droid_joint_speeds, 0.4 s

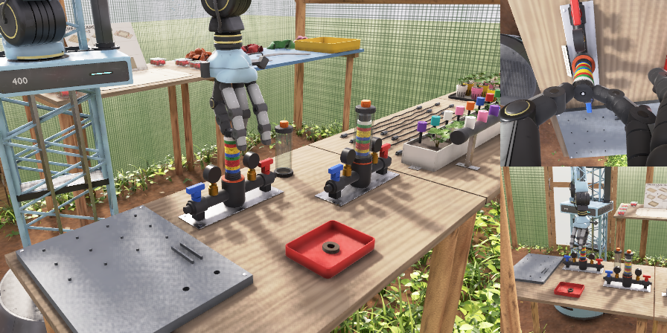R joints -29 35 6 107 -6 38 33, 588 354 176, 0 0 -100, 99 10 0, 21, tips 0 -24 175, 30 95 176, 0 20 177, -30 95 176. Torso joints 521. Camera 1447 -19 459, -83 41 -37, 45 89 -2

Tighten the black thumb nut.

[-0.30, 0.00, -0.38, 0.00, 0.35, 0.00, 1.21, 0.96, 0.000, 0.000, 0.000, 0.000, 0.000, 0.000, 0.000, 0.000, 0.000, 0.000, 0.000, 0.000, 0.000]
